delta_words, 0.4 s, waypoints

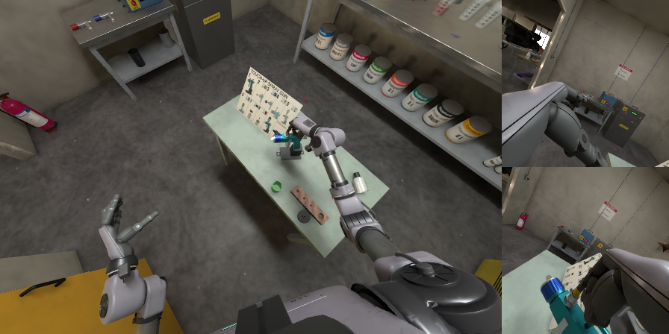R 194 698 461, -26 92 28, -53 -38 76, 0, tips 21 44 81, 21 53 126, 5 44 75, -11 40 66, -27 38 60. L -340 507 70, 25 35 90, 91 22 -34, 96, tips 15 12 123, 26 -105 124, 5 -106 125, -16 -106 122, -40 -102 103. Base. Head -18 69. Camera 958, 0 93 36, 100 0 0

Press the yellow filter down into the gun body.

R left 2 up 4 away 2 tipnear 2 tipright 1t500500500i499486495m500500501r500500500l500500501 L left 1 near 3 tipaway 0 B500500500 E500500
